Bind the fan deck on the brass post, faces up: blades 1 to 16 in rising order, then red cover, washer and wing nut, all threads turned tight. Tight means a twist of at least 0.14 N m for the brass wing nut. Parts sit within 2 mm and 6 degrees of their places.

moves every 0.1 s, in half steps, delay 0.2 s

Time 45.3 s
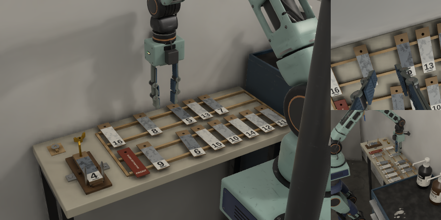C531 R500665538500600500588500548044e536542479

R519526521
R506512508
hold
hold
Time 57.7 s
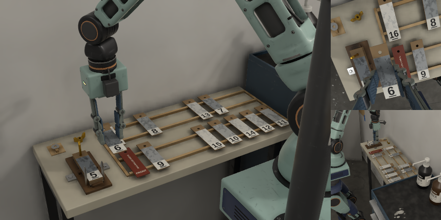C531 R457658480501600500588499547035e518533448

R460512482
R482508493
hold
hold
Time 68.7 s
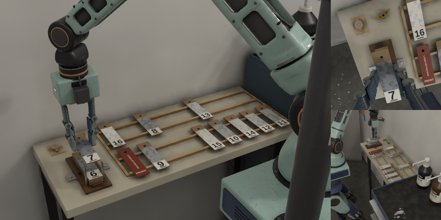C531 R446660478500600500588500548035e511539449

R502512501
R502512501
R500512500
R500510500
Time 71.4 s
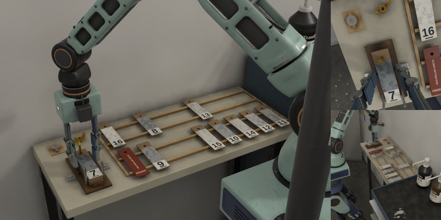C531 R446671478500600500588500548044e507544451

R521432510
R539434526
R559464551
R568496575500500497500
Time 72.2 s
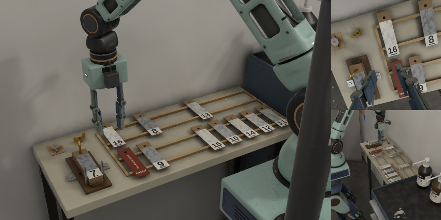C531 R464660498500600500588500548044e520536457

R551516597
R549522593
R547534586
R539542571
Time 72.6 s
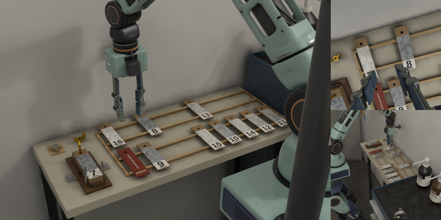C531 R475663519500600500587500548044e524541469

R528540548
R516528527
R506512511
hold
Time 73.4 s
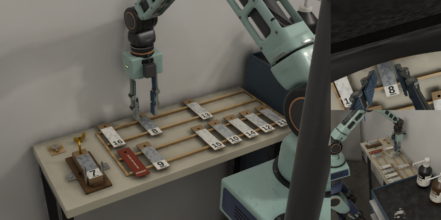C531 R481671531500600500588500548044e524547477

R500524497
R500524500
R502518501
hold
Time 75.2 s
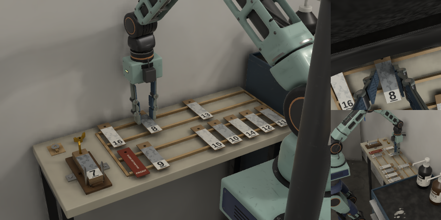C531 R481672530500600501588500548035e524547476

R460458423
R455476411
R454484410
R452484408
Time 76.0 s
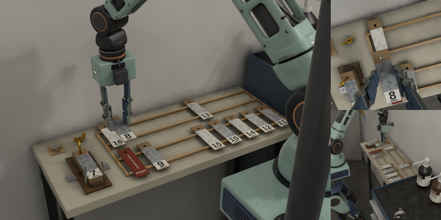C531 R463659495500600501588499548035e520535455

R434498432
R438504449
R454510465
R475510481
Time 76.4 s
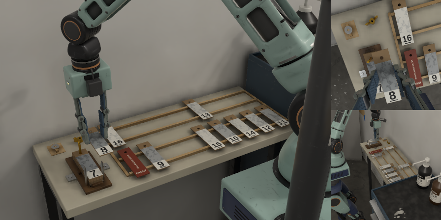C531 R449659480501600500588499548035e513537449

hold
R498502499
hold
hold
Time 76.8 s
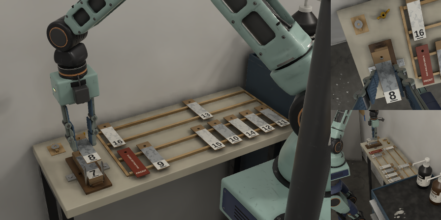C531 R446660478500600500588500548035e511539448

R500502500500502500500
R500504500
R500506500
R500510500
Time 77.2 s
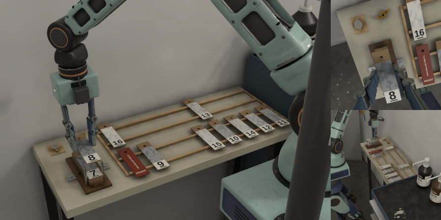C531 R446660478500600500588500548035e511539449

R500512500
R499512502
R500510500
R500510500
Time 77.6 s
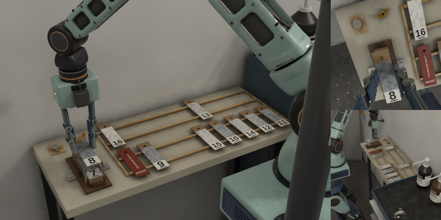C531 R446663478500600500588500548035e510540449

R500512500
hold
hold
R500500500
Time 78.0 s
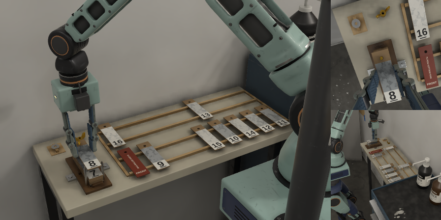C531 R446665478500600500588500548035e509541449

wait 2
R500510500
R500522500
R500530500
R500528500
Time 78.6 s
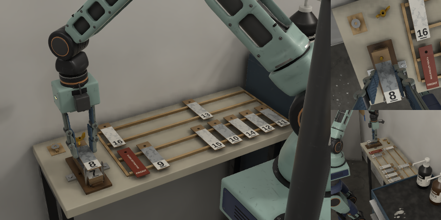C531 R446666478500600500588500548035e508542450

R501520498
hold
R500502500
hold
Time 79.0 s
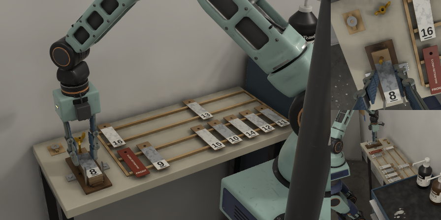C531 R446671478500600500588500548035e507544450

R500502500500500500510
R500502500499500502509
hold
R500500500500500500500
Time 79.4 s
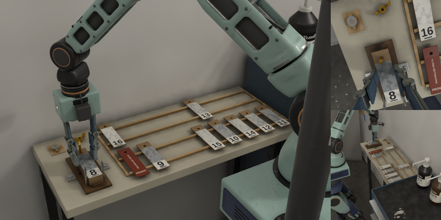C531 R446671478500600500588500548043e507544451

hold
R499484502
R502464501
R518446507
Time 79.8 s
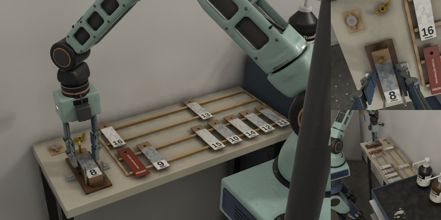C531 R446671478500600500588500548044e507544450

R544440514
R571458527
R592490535
R602512538
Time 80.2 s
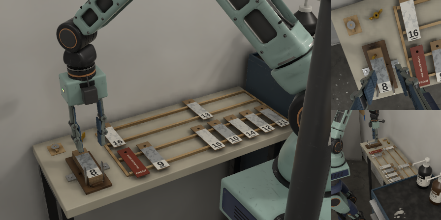C531 R457659482500600500588500548044e516535449

R600518537
R595528534
R586540532500498500500
R566544525
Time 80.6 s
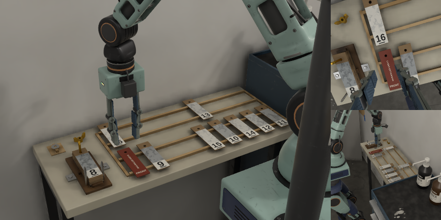C531 R476663489499600500588500548044e526530453

R542540515
R519526506
hold
hold
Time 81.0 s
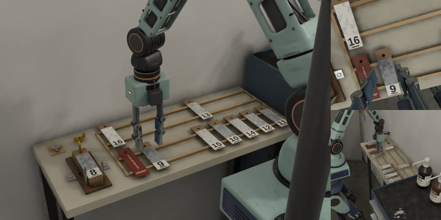C531 R486671493499600500588501548044e528532458

hold
R500510500
R500522500
R500526500
R499522502
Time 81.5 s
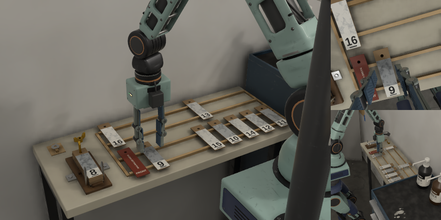C531 R487673493500600500588500548044e526533459

R500512500
hold
hold
hold
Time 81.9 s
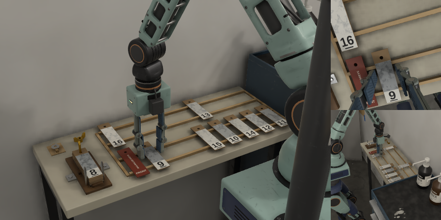C531 R487677493500600500588500548044e525534460

R500500500500500500482
hold
hold
hold
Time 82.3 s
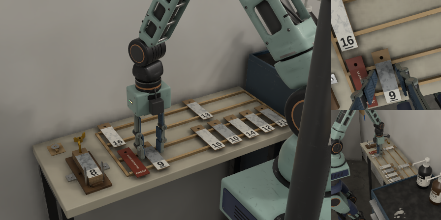C531 R487677493500600500588500548036e525534460

hold
hold
R500488500
R500468500
R490446496
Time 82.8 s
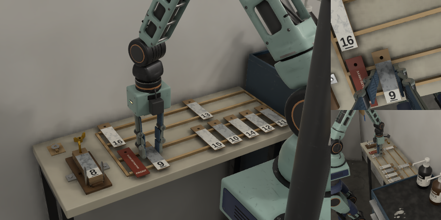C531 R487677493500600500588500548035e525534459

R471428491
R442430484500500497500
R417454476
R400476472
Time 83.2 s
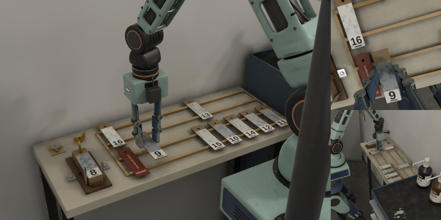C531 R482664491499600500588500548035e528529453

R395486465
R398494462
R406500461500502503500
R422506464
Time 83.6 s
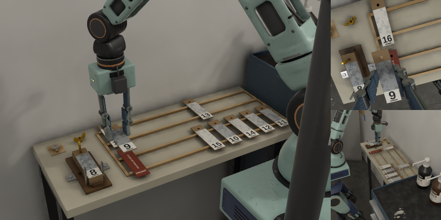C531 R461658485501600500588499548035e518534450

R450510475
R473510485
hold
hold
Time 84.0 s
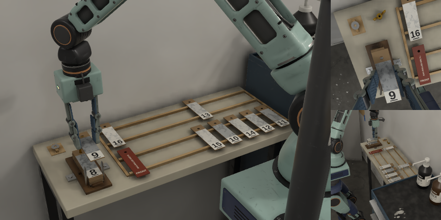C531 R446660478501600500588499548035e511539449

hold
R499500502
hold
R500504500
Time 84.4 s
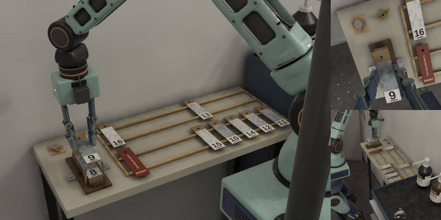C531 R446660477500600500588500548035e511539449

R500506500
R500508500
R500510500
R500512500
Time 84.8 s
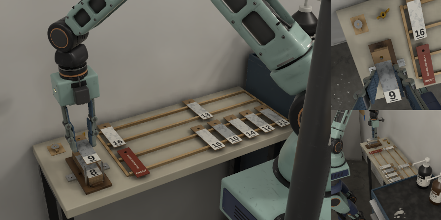C531 R446661478500600500588500548035e511539449

R500512500
R500510500
R502510501
R500510500
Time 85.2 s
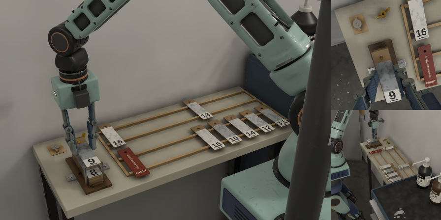C531 R446664478500600500588500548035e510541449

R500506500
hold
hold
R500512500
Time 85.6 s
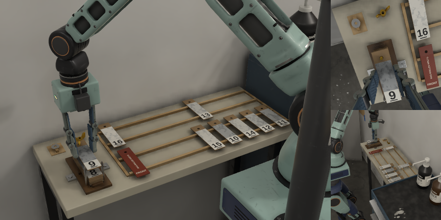C531 R446665478500600500588500548035e509541450

R500524500
R500528500
R500524500
R500514500
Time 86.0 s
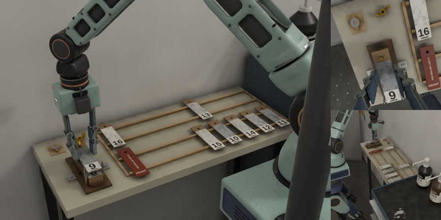C531 R446668478500600500588500548035e508543450

hold
hold
R500502500500498500510
R500502500500498500509
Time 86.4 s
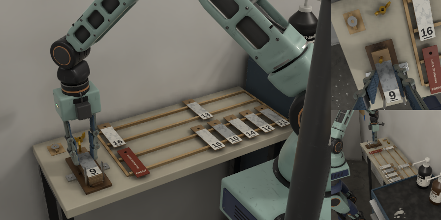C531 R446671478500600500588500548035e507544451

R500502500500500500500
hold
R500488500
R500470500
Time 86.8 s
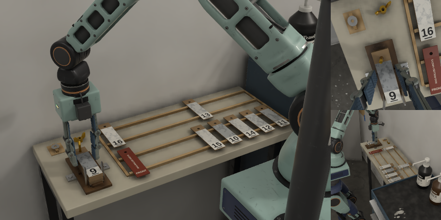C531 R446671478500600500588500548044e507544451

R513452506
R534438516
R560448528
R581478538
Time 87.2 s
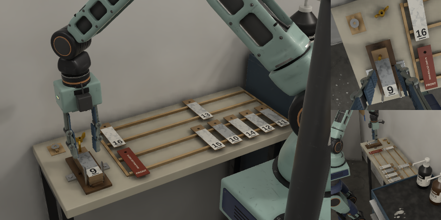C531 R451660480500600500588500548044e513538449

R594500544
R595506546
R595506546
R595506546
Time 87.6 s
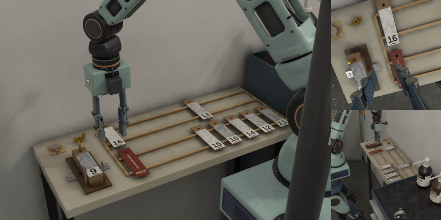C531 R468659488499600500588501548044e524531452

R595506546
R597506544
R597506544
R595506546
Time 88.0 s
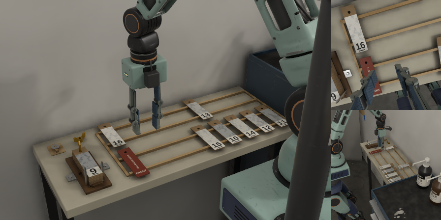C531 R489660498499600500588500548044e534527455

R597506547
R595506546
R594508544
R595512546
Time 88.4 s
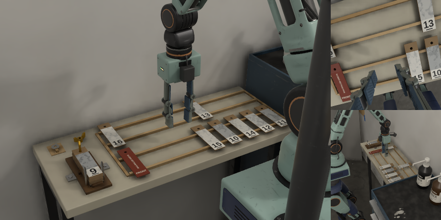C531 R510662508499600500588500548044e543526459

R592520543
R585532539
R566538531
R545536521
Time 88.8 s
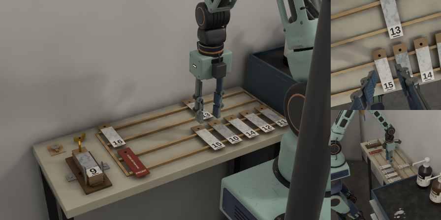C531 R532667518500600500588500548044e550527466

R524524512
R507510504
R500502500500498500500
hold
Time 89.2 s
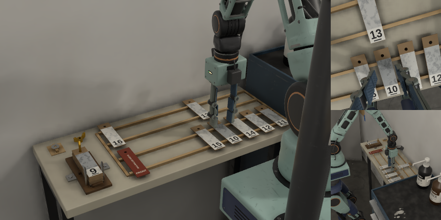C531 R537672521500600500588500548044e551530471

hold
R500510500
R503522500
R502526501
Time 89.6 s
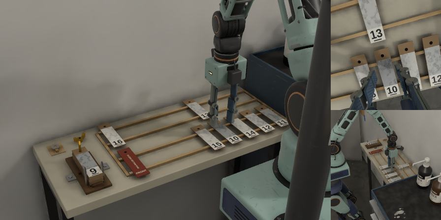C531 R536672521500600500587500549044e551531472

R500522500
hold
hold
R500500500
